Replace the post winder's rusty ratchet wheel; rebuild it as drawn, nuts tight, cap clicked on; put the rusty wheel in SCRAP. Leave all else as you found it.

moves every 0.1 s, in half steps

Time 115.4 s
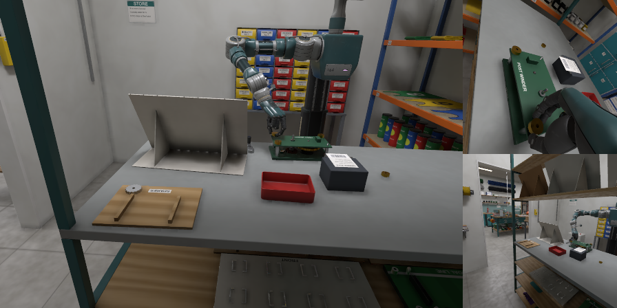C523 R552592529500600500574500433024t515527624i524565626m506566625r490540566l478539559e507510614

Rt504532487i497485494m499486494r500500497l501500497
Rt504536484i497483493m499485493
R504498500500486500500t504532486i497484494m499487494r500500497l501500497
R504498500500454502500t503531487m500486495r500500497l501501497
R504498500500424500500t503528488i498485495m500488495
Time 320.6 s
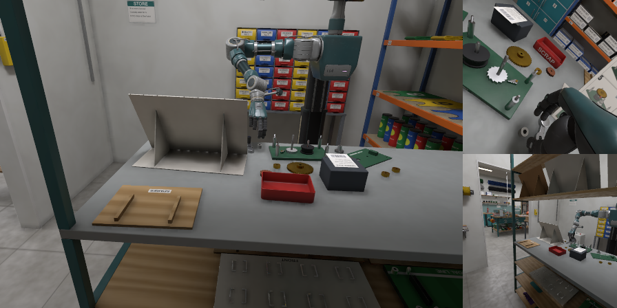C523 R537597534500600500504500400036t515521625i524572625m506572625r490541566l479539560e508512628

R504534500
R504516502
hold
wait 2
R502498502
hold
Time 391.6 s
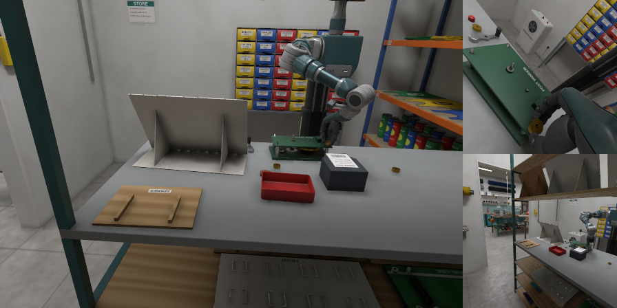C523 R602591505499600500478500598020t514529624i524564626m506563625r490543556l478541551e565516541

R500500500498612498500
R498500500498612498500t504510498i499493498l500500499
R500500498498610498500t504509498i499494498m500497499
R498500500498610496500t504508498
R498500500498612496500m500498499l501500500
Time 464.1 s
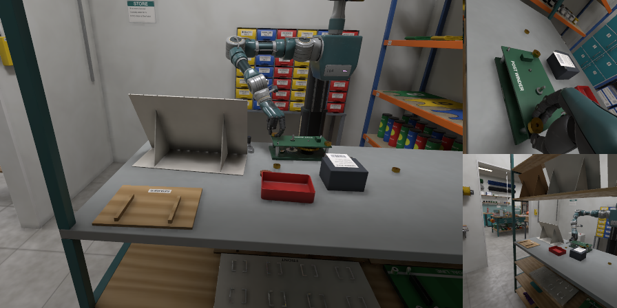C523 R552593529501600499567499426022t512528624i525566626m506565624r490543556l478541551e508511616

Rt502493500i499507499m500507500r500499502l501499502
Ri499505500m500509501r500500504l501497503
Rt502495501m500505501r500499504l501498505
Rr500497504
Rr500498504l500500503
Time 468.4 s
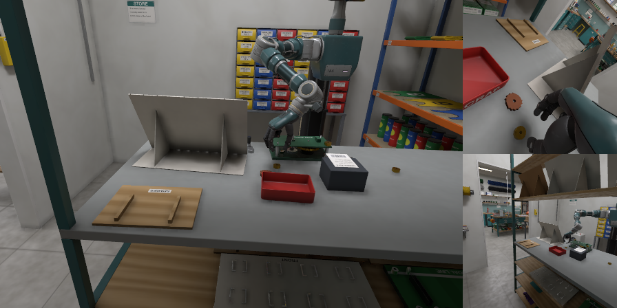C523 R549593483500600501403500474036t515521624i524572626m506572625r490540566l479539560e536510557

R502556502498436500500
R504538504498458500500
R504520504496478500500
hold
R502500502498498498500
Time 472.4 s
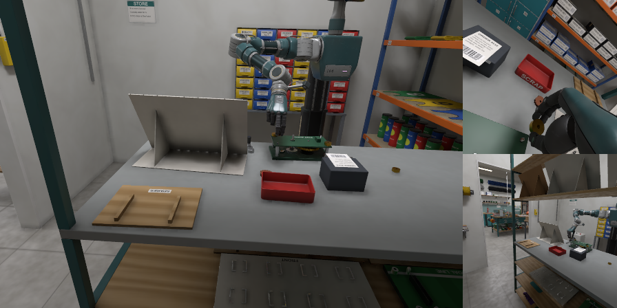C523 R552582503500600500489500401019t515530624i524562625m506565625r490543556l478542551e512508595

R505510524500472500500
R503510510500488500500
hold
hold
hold
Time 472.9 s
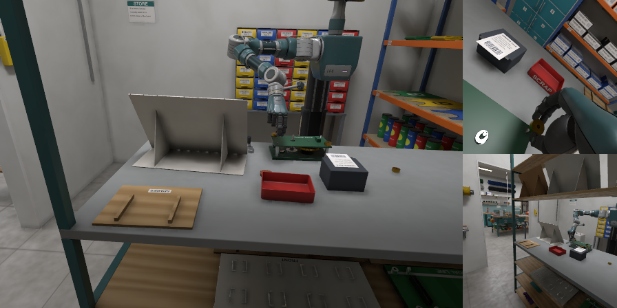C523 R552583506501600500503500400019t515530624i524562625m506565625r490543556l478542551e510509599

R502504502
R502514500
R502524500
R502528500
R502522500
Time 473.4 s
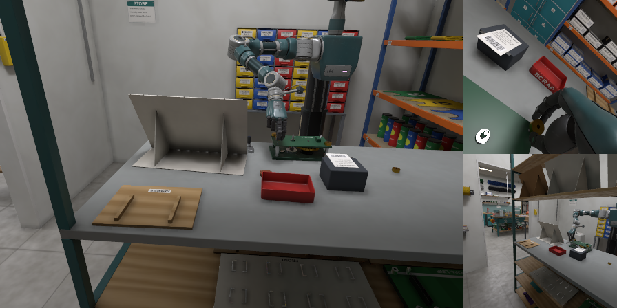C523 R552589505501600500502500400019t515530624i524562625m506565625r490543556l478542551e511509597

R502516502
R502512502
R502512502
hold
hold
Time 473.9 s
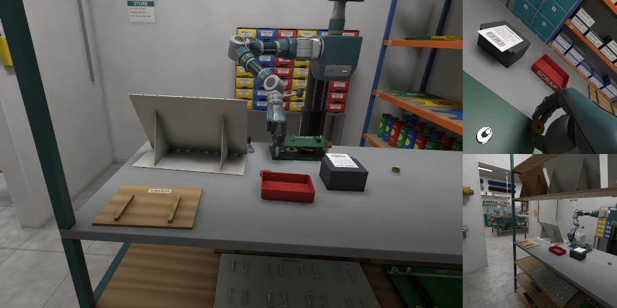C523 R552591505501600500502500400019t515530624i524562625m506565625r490543556l478542551e511510595

hold
R502500502500538500500t501517495i499492498m500492497
R504500502500576500500t501514496i499494498m500494498
R504500500500598500500t501512497m500495498
R504498498500606500500t501510498i498495499
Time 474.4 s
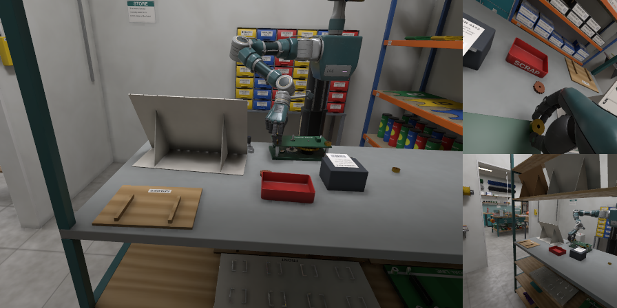C523 R552592505501600499451500413019t514529624i524562625m506565625r490543556l478542551e514510589

R502498498500612500500t502508498i499496499m500496499
R502500498500614500500
R502500500502614500500i499497499
R502500500502614500500t503508498
R502498500502614500500
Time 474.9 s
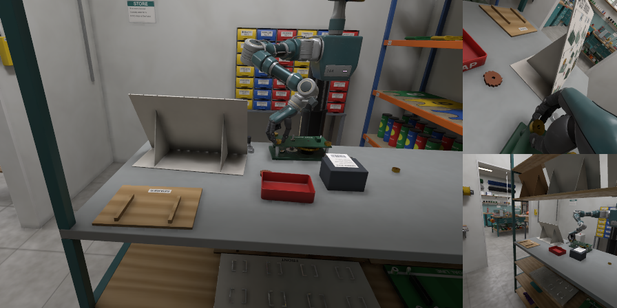C523 R552592505500600499400500496020t514528624i523562625m506565625r490543556l478542551e526513568

R502498500502614498500t503509498
R500500500500614498500t503510498i499496499m500495498e549518452
R500500502500614498500e544512458
R502500502500612498500e540500464
R500498502500612498500t504510497
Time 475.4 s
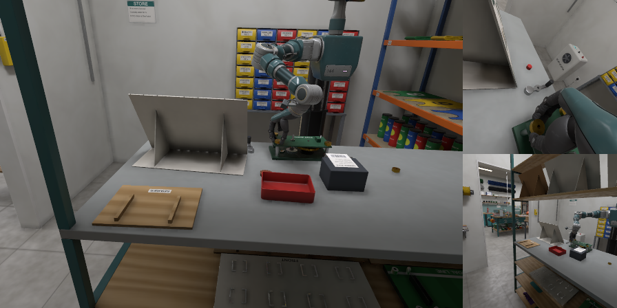C523 R551591505500600499444500583020t514529624i523563625m506566625r490543556l478542551e538516556

R500498500500614498500
R500500502500614498500
R500500502498614498500i499494498m500493498
R500500504498614498500t503512497i499492498m500492497
R500498504498614498500t503514496i499491497m500491497e464506534
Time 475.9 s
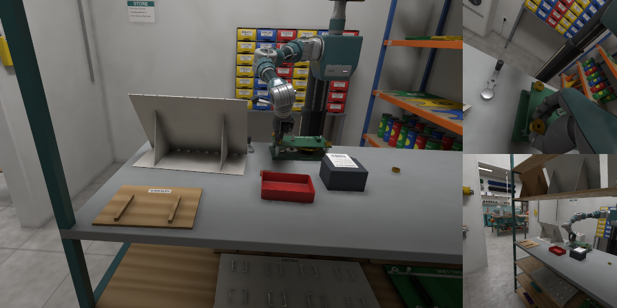C523 R551592505499600500540500591020t515530624i524563625m506565625r490543556l478542551e538521557

R500498502498616498500t503515496
R500500502496616498500
R500498502496614498500t503514496
R500498504496614498500
R500498502498616498500t502513497i498492498
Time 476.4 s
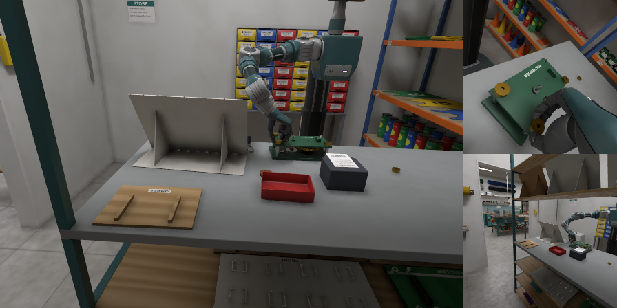C523 R551592505500600500599500513019t515530624i524563625m506565625r490543556l478542551e523521574

R500498502496616498500t502512497i498493498m500492498
R500498502496614500500
R500498502496604500500t502510497i498493498m500494498
R500498502496586498500t502508498i498494498m500494498
R500498502498574498500t502507498m500495498
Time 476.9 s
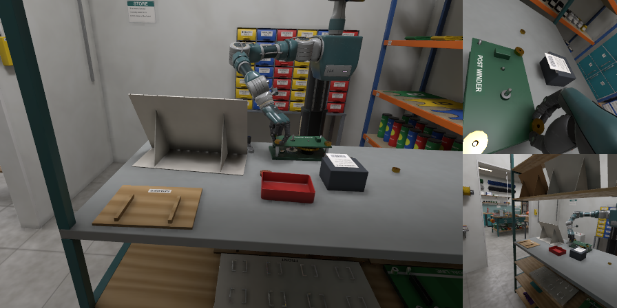C523 R552592506500600500573500431020t516530624i524564625m506566625r490543556l478542551e512517594

R500498500498560498500t501506498i499495498m500496498
R500498502498534500500m500495498
R500498502t500509498i499493499m500494498
Rt501515496i498490498m500491497
R500498502498500500500t501520493i498487496m500489495
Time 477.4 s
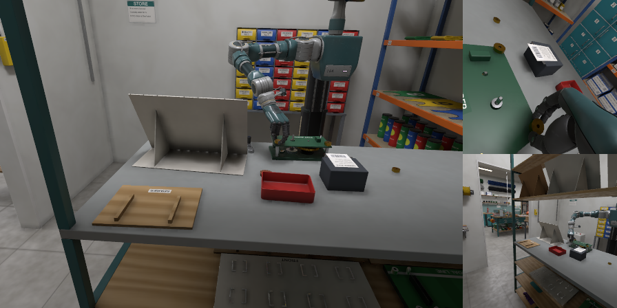C523 R552592505500600500556500417019t516530624i524563626m506565625r490543556l478542551e511516597

R500498502t501518494i498489496m500490496
Rt501514496i498492497m500493497
R500498502500494502500t500508498i498495499m500496499
R498500500500480502500t500501500i500499500m500499500
R498500498500462502500t500499500i501500500m500501500
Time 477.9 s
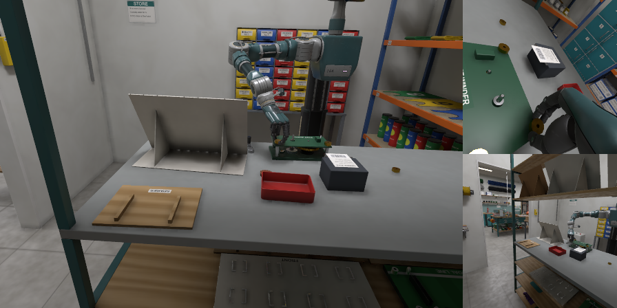C523 R552592505500600500564500423021t517529624i524564626m506566625r490543556l478542551e511516597

R498500498500440500500t499499500i500501500
R500500500500422500500t499498500i499501500m500502500
R502500500500408500500t499497500i499501500m500503500
R504498502500396500500t499494500i499506499m500505500r500499502l500499502
R504498502500390500500t499495500m500503500r500497504l500499503
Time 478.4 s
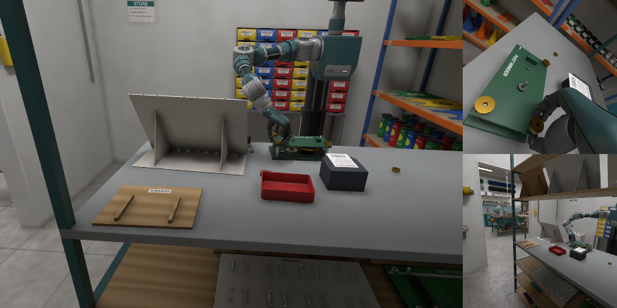C523 R551592505500600500600500490031t516524624i524570626m506570625r490542557l478542552e517520584

R504498502500388500500i499505499m500502500r500498506l501498505
R504498502500388502500i500501500r500499504l500499503
R504498502500386502500i500499500l501498504
R504496502500386504500r500500502
R504496502500388504500r500500502l501499503e561492435
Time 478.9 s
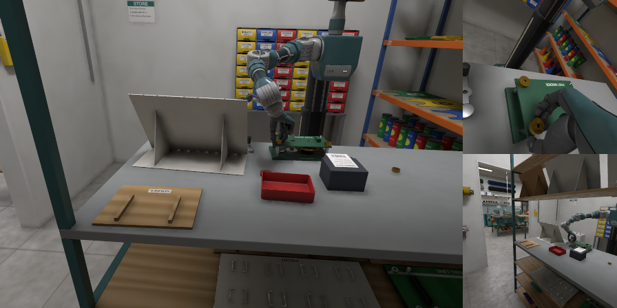C523 R552592505501600499561500579034t515522624i524572625m506571625r490540563l479539558e532524563

R502498502502388504500r500500502
R500498502502386504500r500500502
R502498502500386504500r500500502l500500501
R502496502498386502500
R502498502500386502500
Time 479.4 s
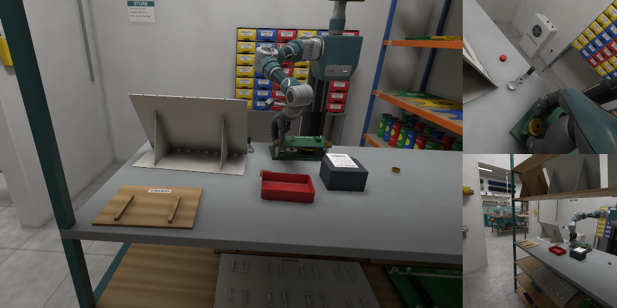C523 R552592505501600499464501593034t515522624i524571625m506571625r490540566l479539560e539520556

R502498500500388504500
R502498500500388504500
R502498500500388502500
R502498502500388500500
R502498502500388500500
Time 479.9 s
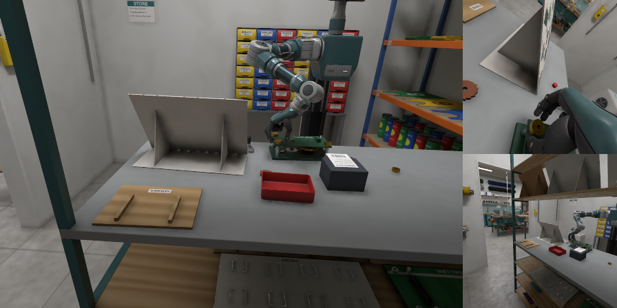C523 R551592505501600500402501518034t515522624i524571625m506571625r490540566l479539560e532514562

R502498502500388502500
R504500504500388502500
R504498502498388500500
R502498502498388500500
R500498502500388500500e451492588
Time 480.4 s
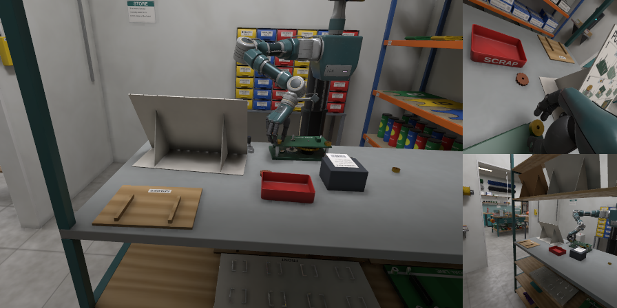C523 R552592505500600500433500426034t515522624i524571625m506571625r490540566l479539560e518511580

R500500504500388500500
R502498502498398500500t500504500i500496500m500496500
R500500502498414500500
R500498502498426498500t500504500i500496500m500496500
R498498500498444498500t500504500i500496500m500496500
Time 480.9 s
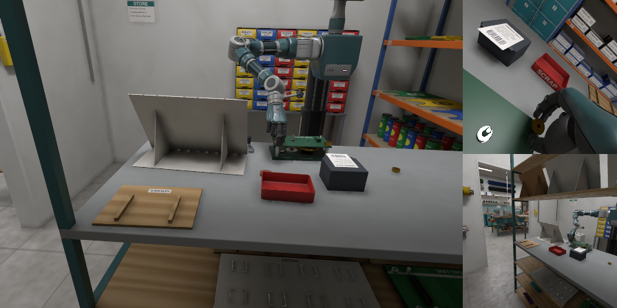C523 R552592505500600500508500400026t515526624i524567625m506567625r490540566l479539560e511510595

Ri500496500
R500498500500510498500t500505499i500498499m500498499
R502498502500546498500t501520494i499492498m500492497r500500498l500501498
R502498500500568500500t501522492i499491497m500491496r500500497l501500497
R502498500500586500500t503524492i498489497m499489496l501501497
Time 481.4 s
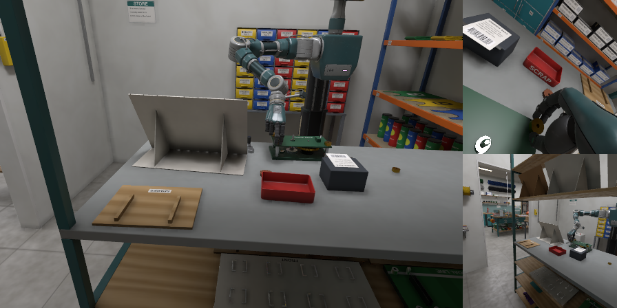C523 R552592505501600500480500402019t515530624i524564625m506564624r490540564l479539557e512511594

R502498498500602500500t503525490i498489496m499488495r500500497l501501497e526502433
R502498498500612500500t504527489i498488496m499487494r500500497
R500496498500616500500m500488495l500500498
R500496500500618500500t503525491i499490497m500489496r500500497l500500498e553506411
R500498500500618500500t503523492i499491497m500490496l500500498
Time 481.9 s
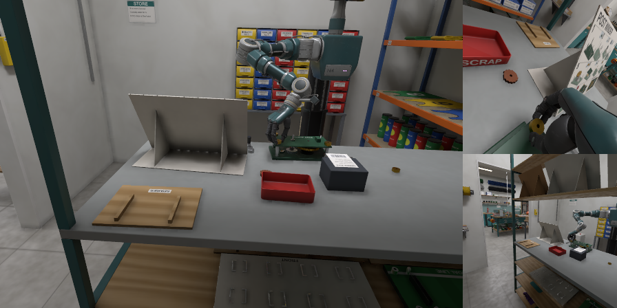C523 R552592505501600499407501464019t515530624i524563624m506564624r490540559l479540554e521513575

R500496500502616500500t503521493i499493498m500491497r500501497l500501498
R500496500502616500500t503518494i499494498m500492497l500501498
R500498500502618500500t503516495i499495498m500494497
R502498502502618500500t504514496i499496499m500494498r500501499l500501499e548518454
R502498502502616498500t504513496i499497499l500501499e544500460
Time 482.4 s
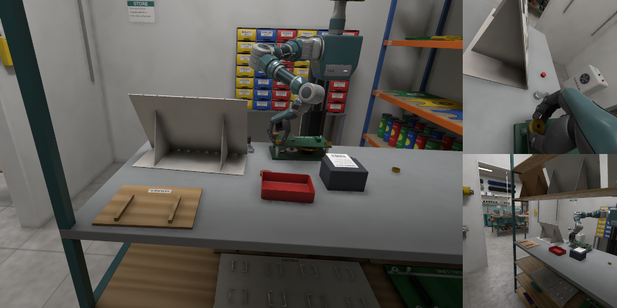C523 R552592505500600499422500563020t515529624i524563625m506565624r490542557l478542551e535517559

R500498502500616498500t504516495i499495498m500492497r499501499
R500496502500618498500t503518495i499493498r499501499e525510481
R500498502500618498500t503521493i499491497m500490496
R502498502500618498500t504524491i498489497m499488495
R502498504498616498500
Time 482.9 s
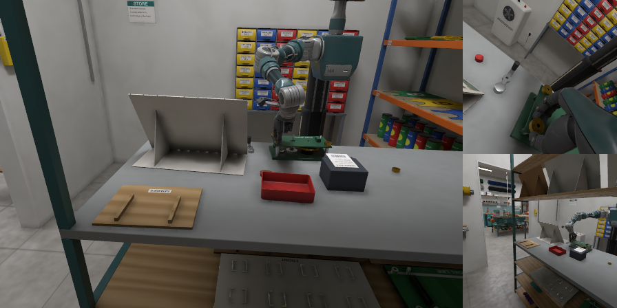C523 R552592505500600500515500599019t516530624i524564624m506564624r490542556l478542551e540520555

R500498504498616498500t504522492i498490497
R500498504498618498500t503521492m500489496
R502498502498618498500
R502498502498618498500t502519493i499491497m501491496
R500498502498618498500t501518494
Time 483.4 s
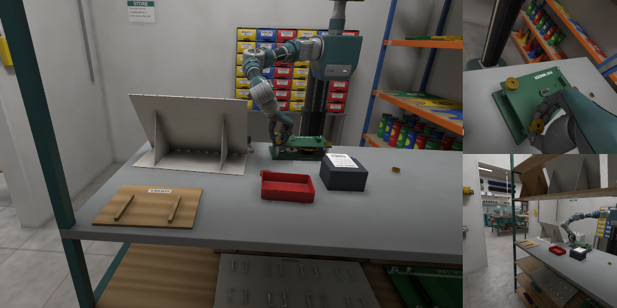C523 R552592505499600500593501538019t517530624i523564625m506564624r490543556l478542551e527522568

R500496502498618498500i499492498m500492497
R500496502498618498500t501517495
R500496500496618498500
R500496500496606498500
R500496500496590498500t502516495
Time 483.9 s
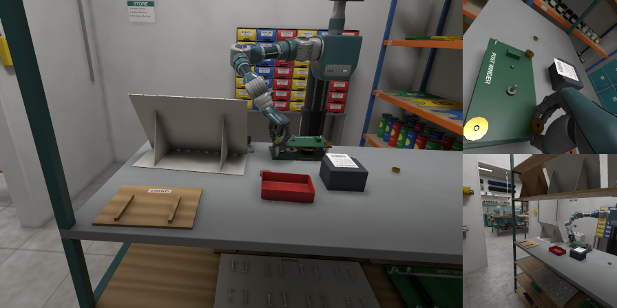C523 R552592505499600501582501443019t516530624i524564625m506565625r490543556l478542551e514518591

R500498500496578498500t501515495
R500496500496564498500t501514495i499493497m500492497
R502496500498536498500t500513496i499493498m500493498
Rt500511497i499494499m500494498
Rt500518494i498492497m500492496
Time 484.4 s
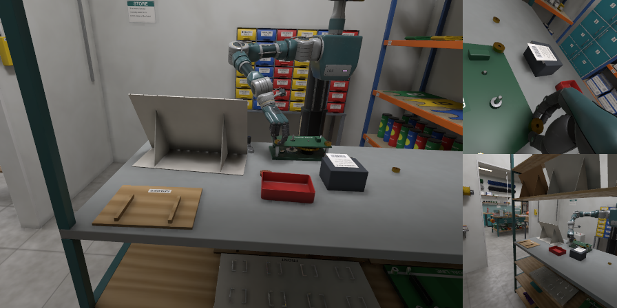C523 R552592505501600500556499417019t517529624i524564625m506564625r490543556l478542551e511516597

Rt501521493i498491497m500491496
R500496500500496502500t500514496i499494498m500494498
R500498500500482502500t500503499i500499500m500499500
R500498500500464502500t500499500i500501500m500501500
R500498500500440500500t499498500i500501500m500502500
R502500502500424500500t499498500i500502500m500502500
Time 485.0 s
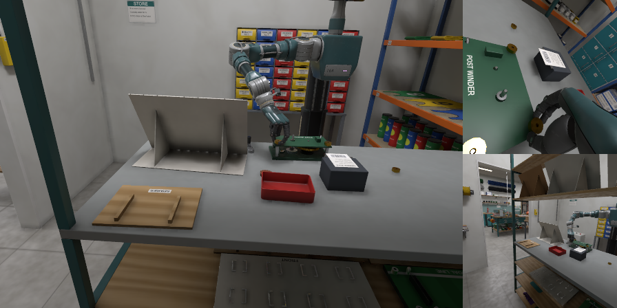C523 R551592505499600500575500433023t518528624i524566625m506565625r490543556l478542551e512517594

R504500502500410500500t499497500i500502500m500503500
R504498502500398500500t499496500i500504500m500505500r500499502l500499501
R504498502502390500500t499496500i500504500r501497503l501498505
R506498504502388500500t499497500r500498506l500499503
R506498502502386502500t499498500i500501500r500499504l501498506e567510405
